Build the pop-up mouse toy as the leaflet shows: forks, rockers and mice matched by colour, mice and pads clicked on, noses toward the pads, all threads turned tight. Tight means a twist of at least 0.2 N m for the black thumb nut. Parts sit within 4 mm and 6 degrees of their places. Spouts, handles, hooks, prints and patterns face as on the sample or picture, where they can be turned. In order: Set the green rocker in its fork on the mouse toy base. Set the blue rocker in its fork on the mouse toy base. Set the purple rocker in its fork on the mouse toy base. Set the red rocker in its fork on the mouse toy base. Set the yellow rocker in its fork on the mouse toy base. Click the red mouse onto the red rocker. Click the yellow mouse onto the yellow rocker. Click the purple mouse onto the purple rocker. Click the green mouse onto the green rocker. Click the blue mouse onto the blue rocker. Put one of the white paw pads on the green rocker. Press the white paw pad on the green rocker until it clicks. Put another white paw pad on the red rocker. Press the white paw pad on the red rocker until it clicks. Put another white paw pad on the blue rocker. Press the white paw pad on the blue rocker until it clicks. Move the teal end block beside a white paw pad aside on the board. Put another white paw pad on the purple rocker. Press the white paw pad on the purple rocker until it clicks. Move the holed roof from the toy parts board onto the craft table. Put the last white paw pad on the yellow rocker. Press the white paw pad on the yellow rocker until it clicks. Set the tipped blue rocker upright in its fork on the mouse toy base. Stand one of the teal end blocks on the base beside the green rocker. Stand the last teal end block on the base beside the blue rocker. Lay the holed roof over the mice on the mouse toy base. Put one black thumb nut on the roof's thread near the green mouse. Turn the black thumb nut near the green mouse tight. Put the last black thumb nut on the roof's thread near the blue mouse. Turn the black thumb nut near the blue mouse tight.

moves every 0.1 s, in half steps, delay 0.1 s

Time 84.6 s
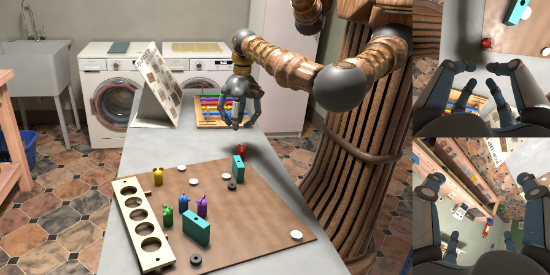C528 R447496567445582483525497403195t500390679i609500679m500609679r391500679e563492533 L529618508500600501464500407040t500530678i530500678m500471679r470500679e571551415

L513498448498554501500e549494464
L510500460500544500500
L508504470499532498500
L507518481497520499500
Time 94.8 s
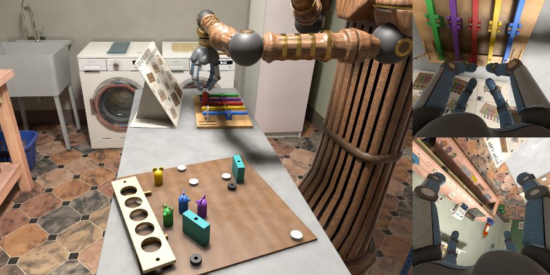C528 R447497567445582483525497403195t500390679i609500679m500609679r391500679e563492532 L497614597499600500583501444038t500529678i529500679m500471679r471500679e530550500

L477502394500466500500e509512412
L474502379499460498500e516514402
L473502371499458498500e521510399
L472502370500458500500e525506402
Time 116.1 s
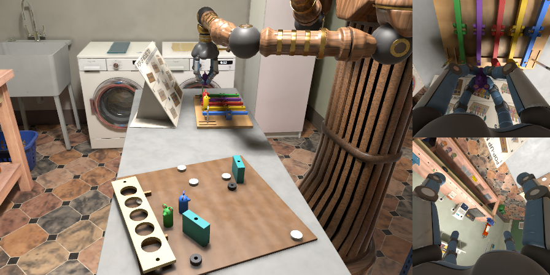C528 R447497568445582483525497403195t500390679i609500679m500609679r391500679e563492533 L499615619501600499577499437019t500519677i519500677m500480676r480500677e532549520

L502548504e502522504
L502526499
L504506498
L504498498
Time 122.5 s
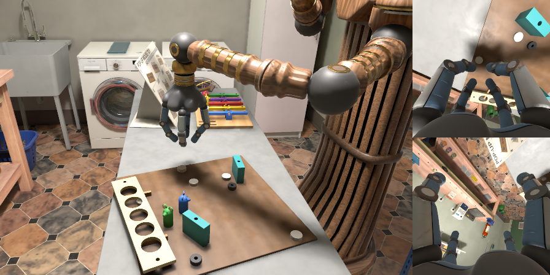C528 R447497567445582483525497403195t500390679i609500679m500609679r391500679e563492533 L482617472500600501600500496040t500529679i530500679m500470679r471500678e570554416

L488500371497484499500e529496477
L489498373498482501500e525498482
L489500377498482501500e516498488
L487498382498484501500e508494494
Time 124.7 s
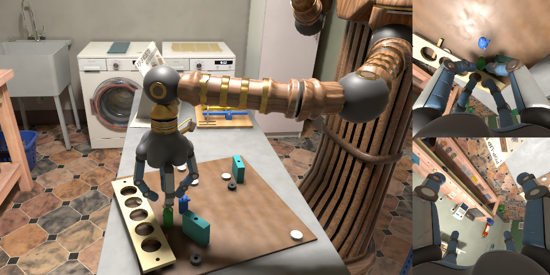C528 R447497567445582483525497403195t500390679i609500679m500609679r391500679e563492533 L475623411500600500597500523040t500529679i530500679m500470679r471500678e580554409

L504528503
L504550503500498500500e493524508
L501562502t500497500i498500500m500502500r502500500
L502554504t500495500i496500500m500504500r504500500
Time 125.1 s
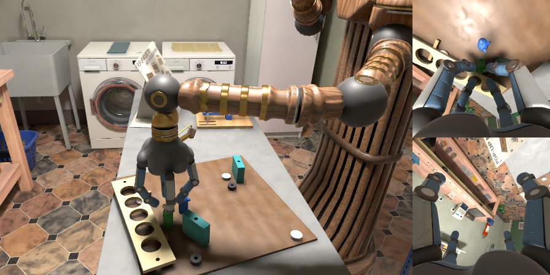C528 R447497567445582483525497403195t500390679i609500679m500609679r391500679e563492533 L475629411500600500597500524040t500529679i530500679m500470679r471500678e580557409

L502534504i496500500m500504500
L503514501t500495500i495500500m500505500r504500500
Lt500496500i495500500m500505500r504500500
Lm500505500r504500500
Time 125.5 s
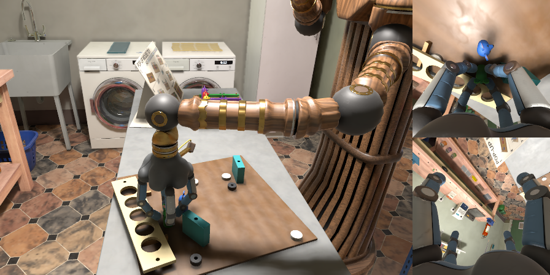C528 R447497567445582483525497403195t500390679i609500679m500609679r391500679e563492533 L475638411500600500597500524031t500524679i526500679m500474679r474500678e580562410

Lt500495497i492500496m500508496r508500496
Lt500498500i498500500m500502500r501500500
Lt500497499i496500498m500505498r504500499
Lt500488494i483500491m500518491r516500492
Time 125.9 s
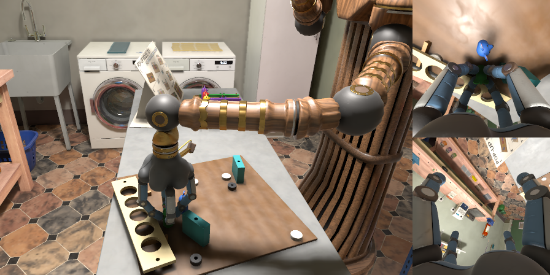C528 R447497567445582483525497403195t500390679i609500679m500609679r391500679e563492533 L475638411500600500597500524023t500521678i521500678m500479678r479500677e580562410

Lt500479487i470500481m500531480r530500481
Lt500478486i469500479m500532478r531500479
Lt500480488i472500482m500529481r528500482
Lm500528482r527500483
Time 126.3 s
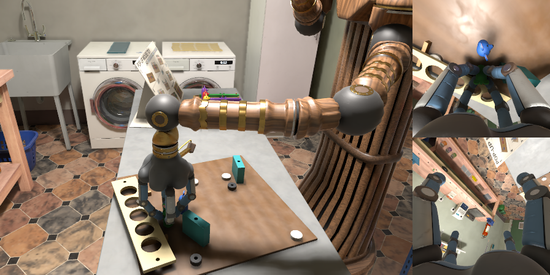C528 R447497567445582483525497403195t500390679i609500679m500609679r391500679e563492533 L475638411500600500597500524020t500519678i520500677m500480678r480500677e580562410

Lt500481488i473500483r526500483
hold
Li474500483
L502492504
L503472505
L503448507500502500500
L504420518500508500500e493462499
L504404531500516500500e493448499
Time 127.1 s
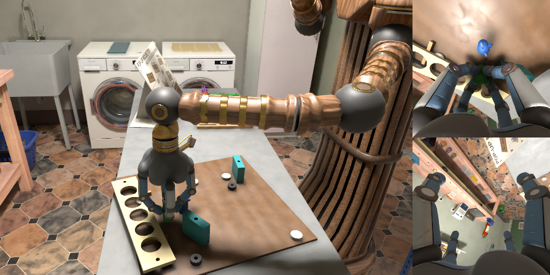C528 R447497567445582483525497403195t500390679i609500679m500609679r391500679e563492533 L475634411500600500597500524019t500519678i520500677m500480678r480500677e581560409

L506418550500526500500
L507446567500534500500
L510472586501544497500
L511488603501554497500e482498513
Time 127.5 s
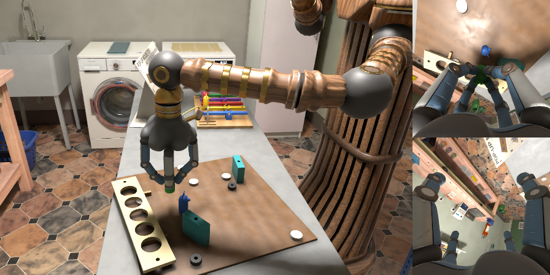C528 R447496567445582483525497403195t500390679i609500679m500609679r391500679e562492533 L476617419499600500600501509019t500519678i520500677m500480678r480500677e581551408

L512494620500562500500e476498516
L515492630500566500500e472500520
L515494635502568499500e465500525
L515494635502570499500
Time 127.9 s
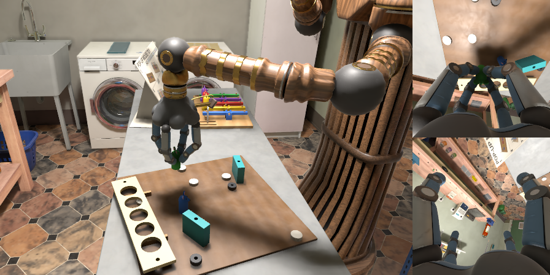C528 R447497567445582483525497403195t500390679i609500679m500609679r391500679e562492533 L478614443499600499594500466019t500519678i520500677m500480678r480500677e577550410

L515494635501570497500
L515492635501568497500e448502544
L515494635502568499500e449496546
L515494635500570500500e447496552
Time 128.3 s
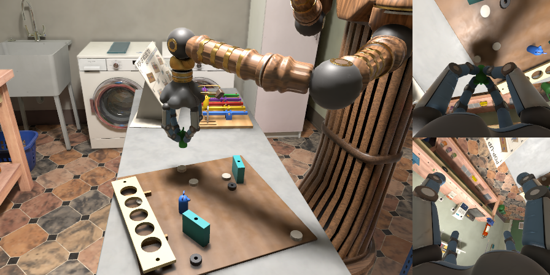C528 R447497567445582483525497403195t500390679i609500679m500609679r391500679e563492533 L482613476500600500558499418019t500519678i520500677m500480678r480500677e568550418

L514494633500570500500e442500560
L514492633502568499500e442498565
L514492633502568499500e444496568
L514494633500568500500e445498575
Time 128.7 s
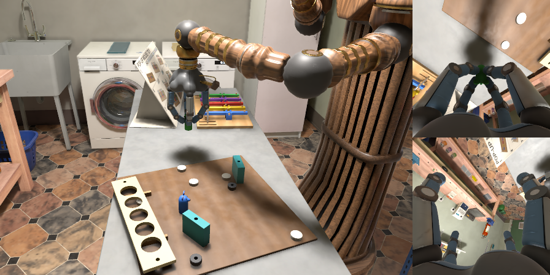C528 R447497567445582483525497403195t500390679i609500679m500609679r391500679e563492533 L485612506500600500508500400019t500519678i520500677m500480678r480500677e556548430

L515494635503568501500e444500584
L515494635503568501500e447502589
L516494632500568500500e449500595
L516494632500570500500e455498596
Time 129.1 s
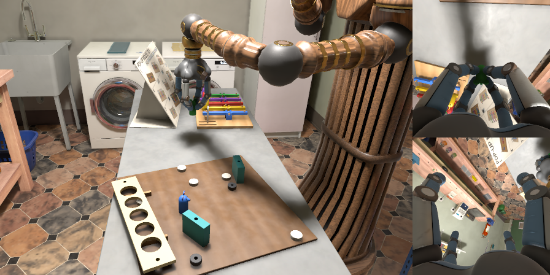C528 R447496567445582483525497403195t500390679i609500679m500609679r391500679e563491532 L487611535500600500456500410019t500519678i520500677m500480678r480500677e544547448

L514492633503570501500e459498601
L514492633503568501500e463494606
L516496632501568502500e470498609
L514494633501568502500e476500613
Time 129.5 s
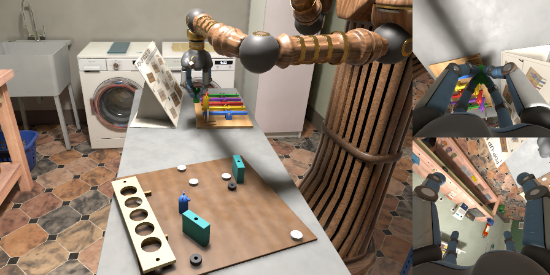C528 R447497567445582483525497403195t500390679i609500679m500609679r391500679e563492533 L490610564501600500416500446019t500519678i520500677m500480678r480500677e534545471

L514492633501568502500e482496617
L516494632501570502500e489496618
L515494630503570501500e495498622
L514494628503568501500e503498624
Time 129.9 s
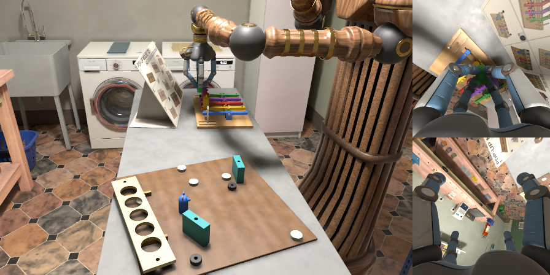C528 R447497567445582483525497403195t500390679i609500679m500609679r391500679e563492532 L493609594501600499400501497019t500519678i520500677m500480678r480500677e530544498

L512494620501562502500e510498615
L513496607502556504500i473500483m500529481r527501482e516498605
L510496588504546503500e517496587
L508500569503538501500
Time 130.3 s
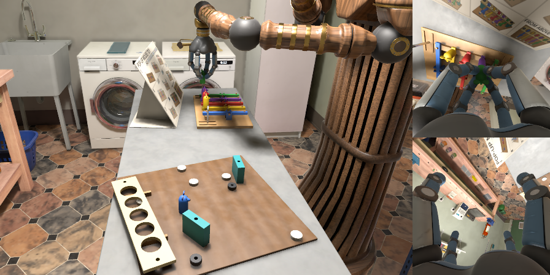C528 R447497567445582483525497403195t500390679i609500679m500609679r391500679e563492532 L496608621501600499410501544019t500519678i520500677m500480678r480500677e533543525

L504518547501528502500
L504544531502518504500
L502552514504508503500
L502546504503502501500
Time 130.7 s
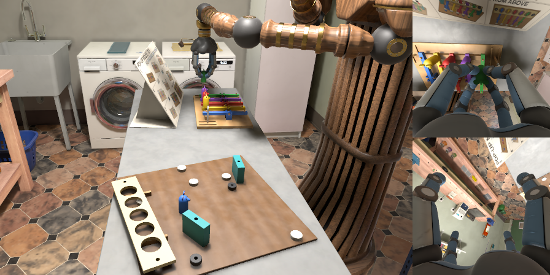C528 R447497567445582483525497403195t500390679i609500679m500609679r391500679e563492533 L497613634500600499423501564019t500519678i520500677m500480678r480500677e536545537

L501526497
L504508498500500500500
hold
hold
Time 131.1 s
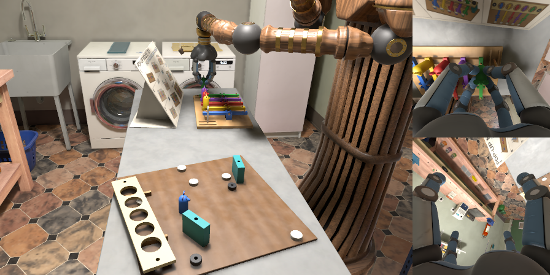C528 R447497567445582483525497403195t500390679i609500679m500609679r391500679e563492533 L497620634500600500424500565019t500519678i520500677m500480678r480500677e536549538

hold
hold
L502498495
L501498493
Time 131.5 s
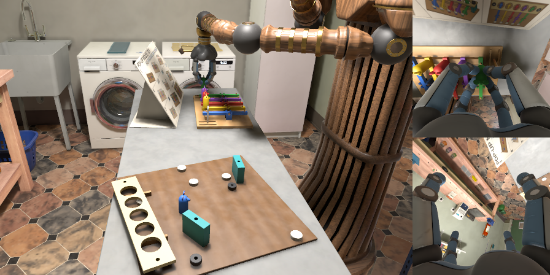C528 R447497567445582483525497403195t500390679i609500679m500609679r391500679e563492533 L497620634500600500424500565019t500519678i520500677m500480678r480500677e536549538

hold
hold
L504500498
L504510498e501502502
L502522499e502508504
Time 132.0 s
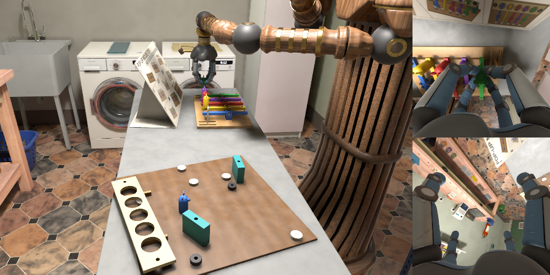C528 R447497567445582483525497403195t500390679i609500679m500609679r391500679e563492533 L497620634500600500424500565019t500519678i520500677m500480678r480500677e536549537

L502528499501498502500e501516502
L502532499e502520499
L501528497e501514502
L504522498e501514506
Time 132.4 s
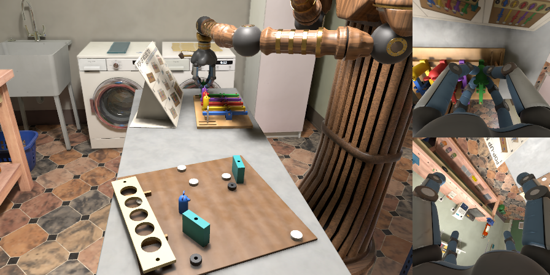C528 R447497567445582483525497403195t500390679i609500679m500609679r391500679e563492532 L497626634500600500423500564019t500519678i520500677m500480678r480500677e536552537

L504518498
L502522499
L502522499t500480488i471500481m500530481r528500482
Lt500479487i470500480m500531480r529500481
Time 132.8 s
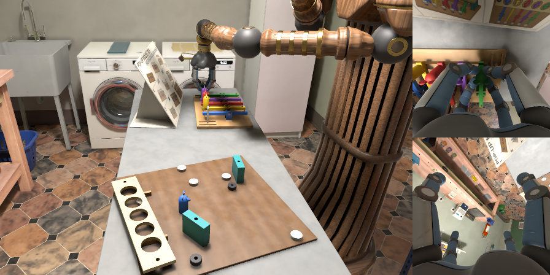C528 R447496567445582483525497403195t500390679i609500679m500609679r391500679e563492532 L497628634499600500423499564019t500519677i519500677m500480677r481500677e536553538

Li469500479m500532479r530500480
hold
Lt500478487
L502510499
L501500497t500483490i476500485m500525485r524500486
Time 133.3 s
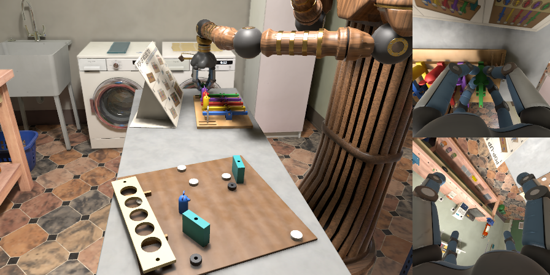C528 R447497567445582483525497403195t500390679i609500679m500609679r391500679e562492533 L497628634499600501423499564019t500519677i519500677m500480677r481500676e537553538

L501498497t500494497i491500496m500509496r509500496
L502498499t500501500i501500500m500500499r500500499
Lt500501500m500499500r499500500
Lt500502499i501500499m500499499r499500499
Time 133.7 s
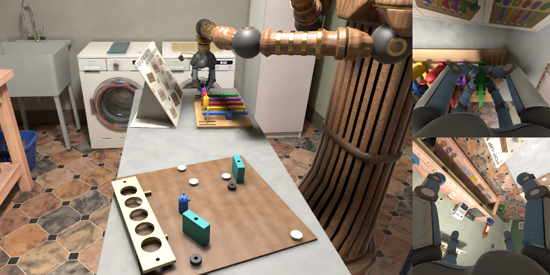C528 R447497567445582483525497403195t500390679i609500679m500609679r391500679e562492533 L497628634500600500423500564022t500521678i521500678m500478678r479500677e536553537

Lt500502499i502500499m500499499r499500499
Lt500503499i503500499m500498499r497500499
Li503500500m500497500
L504492498i502500500
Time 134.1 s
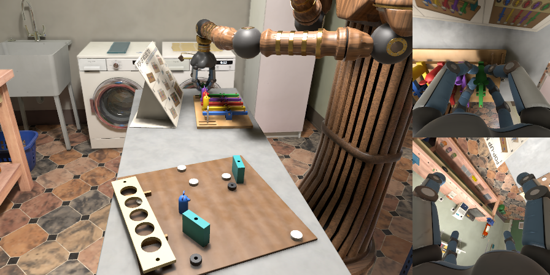C528 R447497567445582483525497403195t500390679i609500679m500609679r391500679e563492533 L497628634500600500423500564027t500523677i523500677m500477677r477499676e536553538

L504474498t500502501i501500501r499500501
L503454496i502500502m500498501r498500502
L501438488500498500500t500503502i503500502m500498501e495468494
L501436479500492500500t500504501i504500501m500496501r496500501e492466484
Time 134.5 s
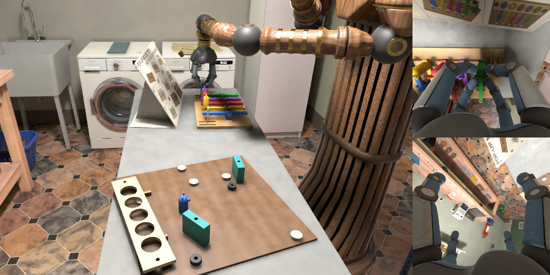C528 R447497567445582483525497403195t500390679i609500679m500609679r391500679e563492532 L497623634500600500423499564031t500525678i525500678m500475677r475499677e536551537

L500458462500486500500t500504501e488482466
L500484445499478498500i503500500e486498447
L497498424499470498500e483502426
L496500407500464500500
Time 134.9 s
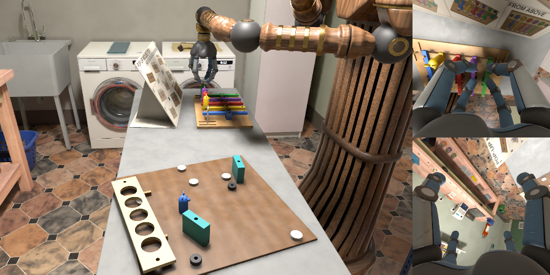C528 R447497567445582483525497403195t500390679i609500679m500609679r391500679e563492532 L496614624500600500415500553039t500530679i529500679m500471678r471499678e533546528

L496500389500458500500
L497500376499452498500e491510383
L496502369499448498500e497506382
L495502367499446498500m500499500e506510380
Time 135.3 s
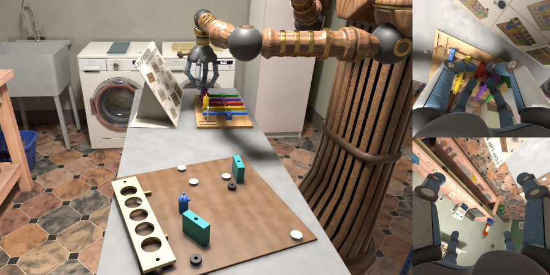C528 R447496567445582483525497403195t500390679i609500679m500609679r391500679e563492533 L494614599499600500402499521039t500530679i530500679m500471678r471499678e530547504

L495502367499446498500e513510381
L495502367499446498500e519506385
L495502367499448498500e527508388
L493500368499448498500r499501501e534510389
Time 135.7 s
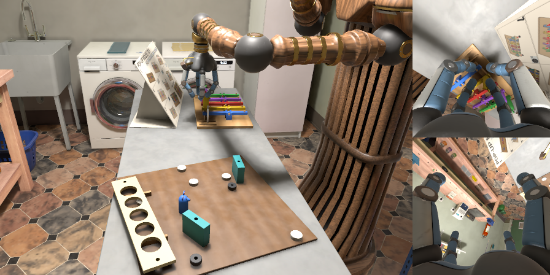C528 R447497567445582483525497403195t500390679i609500679m500609679r391500679e563492533 L493615570499600500402499480040t500530679i530500679m500470679r471499678e533548477

L493500368499446498500e536506399
L496504369498446496500e544512400
L493500368499448498500e548508405
L494502370499448498500e550504413
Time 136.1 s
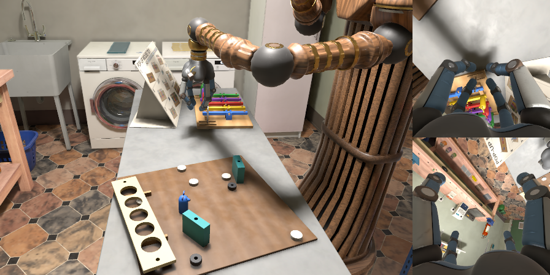C528 R447497567445582483525497403195t500390679i609500679m500609679r391500679e563492532 L491615544500600501416500446040t500530679i530500679m500470679r470500679e542550452

L494502370497448499500e552504418
L494500370497448499500e555506423
L495500372499448498500e555504430
L495500372500448500500e556506436
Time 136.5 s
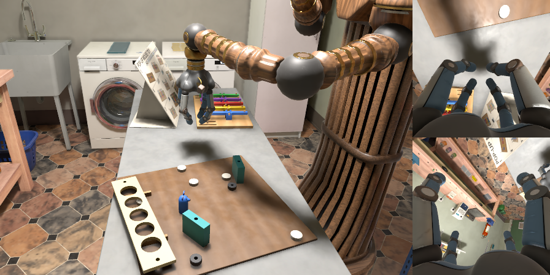C528 R447497567445582483525497403195t500390679i609500679m500609679r391500679e563492532 L490616514500600500444500417040t500530679i530500679m500470679r470500679e554551432

L493502373498448501500e558504440
L493502373497448499500e555504448
L493500373497448499500e550504456
L493500373498448501500e551502458
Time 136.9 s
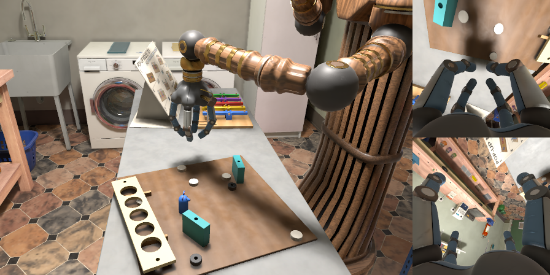C528 R447496567445582483525497403195t500390679i609500679m500609679r391500679e563492533 L488617481500600501486501401040t500530679i530500679m500470679r470500679e568552418

L495500372498448501500e550500461
L495500372500448500500e545502468
L494498375500448500500
L495500381497450499500
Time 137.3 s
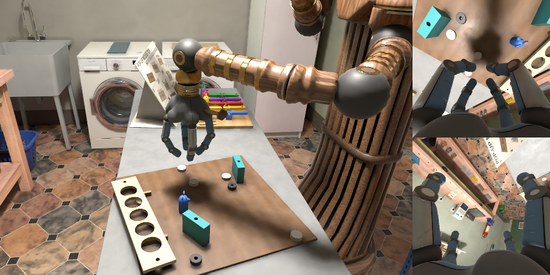C528 R447496567445582483525497403195t500390679i609500679m500609679r391500679e563492533 L486617452500600501527501404040t500530679i530500679m500470679r470500679e580552409

L496502398497458499500e521504488
L495500414498464501500e514496491
L497500433498472501500
L499504452498480501500
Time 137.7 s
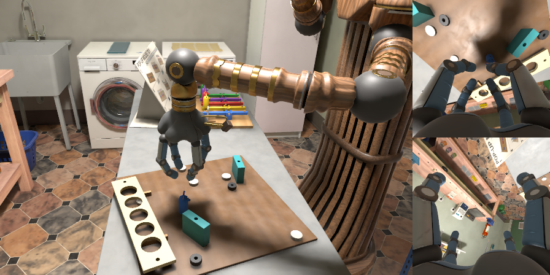C528 R447497567445582483525497403195t500390679i609500679m500609679r391500679e562492533 L485618430500600501556501417040t500530679i530500679m500470679r470500679e586552405

L500518471496486502500
L499528485498492501500
L500520496
hold
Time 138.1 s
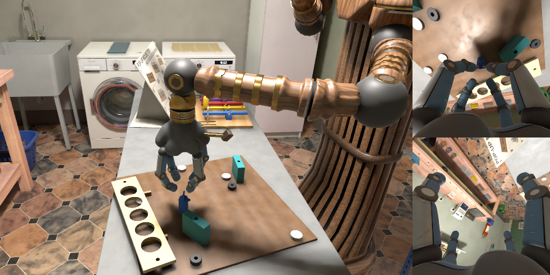C528 R447497567445582483525497403195t500390679i609500679m500609679r391500679e562492533 L485622423500600501563501422040t500530679i530500679m500470679r470500679e588554404

hold
L504496503498500501500
hold
L502500504
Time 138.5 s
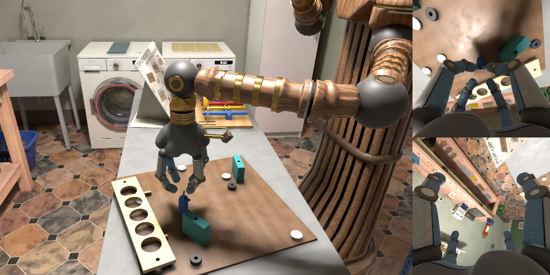C528 R447497567445582483525497403195t500390679i609500679m500609679r391500679e562492533 L485623423500600500563500422040t500530679i530500679m500470679r470500679e588555404

L501506506
L501518506
L503538505
L502554504e494526507
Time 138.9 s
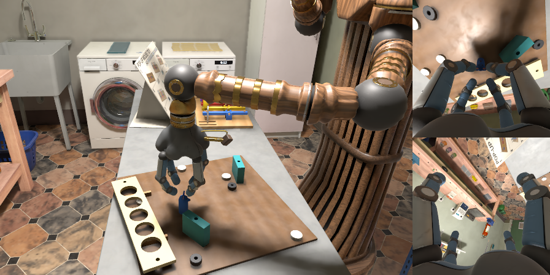C528 R447497567445582483525497403195t500390679i609500679m500609679r391500679e562492533 L484626424500600500563500422040t500530679i530500679m500470679r470500679e588556404

L502562504e493528508
L501558502t500497500i498500500m500502500r504500500
L502542504t500495500i496500500m500504500r506500500
L502524504t500495500i496500500
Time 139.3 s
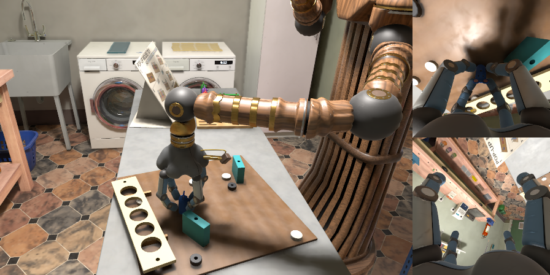C528 R447497567445582483525497403195t500390679i609500679m500609679r391500679e562492533 L484640424500600500563500422038t500528679i529500679m500470679r471500679e587562405

L502510504t500495500i495500500m500504500r506500499
Lt500496500i495500500m500505500
Li495500500
Lt500497498i496500498m500504498r504500498
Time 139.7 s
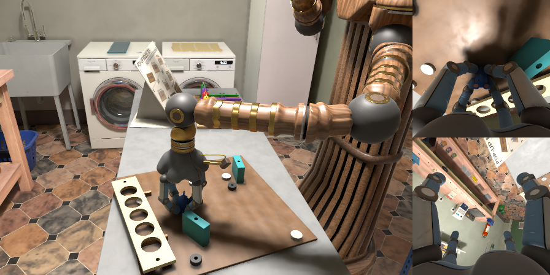C528 R447497567445582483525497403195t500390679i609500679m500609679r391500679e562492533 L484642424500600500563500422028t500523679i525500679m500475679r477500679e588565406

Lt500488493i484500491m500516491r517500491
Lt500500501i500499500m500503500r499500500
Lt500492497i488500495m500511495r511500495
Lt500483490i474500485m500525485r525500485
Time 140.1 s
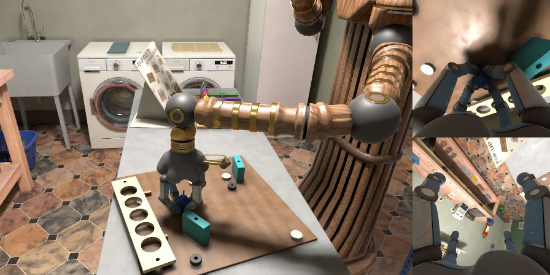C528 R447497567445582483525497403195t500390679i609500679m500609679r391500679e562492533 L484642424500600500563500422023t500521679i522500678m500478678r479500678e588565406

Lt500474483i464500474m500535475r536499475
Lt500478486i468500479m500531479r531499479
Lt500480488i470500481m501529481r529500481
Lt500481488i472500482m501528482r528500482
hold
Lt500482489i473501483m500527483r527500483
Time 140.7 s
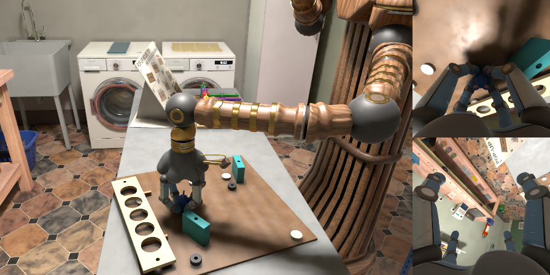C528 R447497567445582483525497403195t500390679i609500679m500609679r391500679e562492533 L484642424500600500563500422020t500519678i520500677m500480677r481500677e588565406

hold
Lr526500483
L502496504m501526484
L503496505i474500483
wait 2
L502474504
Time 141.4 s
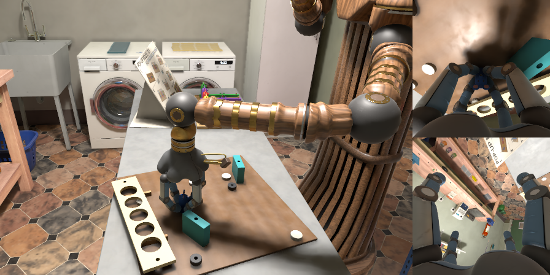C528 R447497567445582483525497403195t500390679i609500679m500609679r391500679e562492533 L485642424500600500563500422020t500519678i520500677m500480677r481500677e588565406

L503446505
L503418516e490458498
L506404531e488450499
L507416552500498500500e486464504
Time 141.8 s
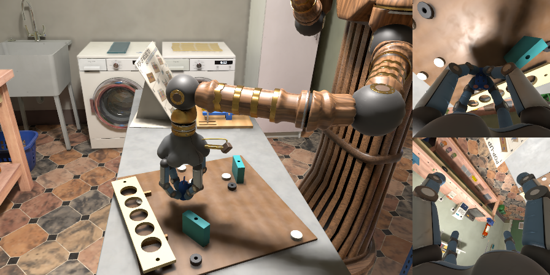C528 R447497567445582483525497403195t500390679i609500679m500609679r391500679e562492533 L485629427499600500563500422020t500519678i520500677m500480677r481500677e588559405

L508444569e480480509
L510472586499498498500e476492514
L511490603499496498500e469504519
L512494620502496499500e463508524
